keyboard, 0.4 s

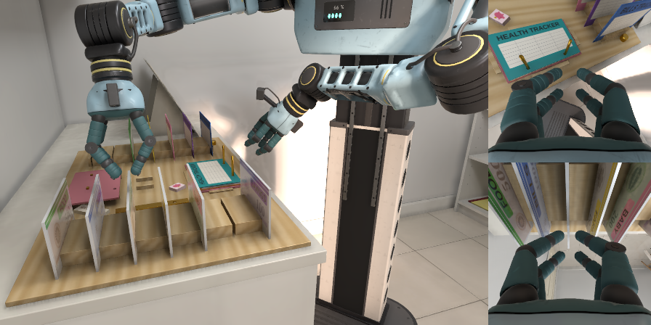R -191 190 502, 10 95 -28, 95 -1 30, 15, tips 19 -15 131, 19 16 131, -19 16 131, -19 -15 131. L 26 254 839, -62 71 32, 20 -25 95, 19, tips 19 18 131, 19 -18 131, -19 -18 131, -19 18 131. Base. Camera 1140, -1 34 94, 100 2 0

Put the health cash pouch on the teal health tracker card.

R> f36
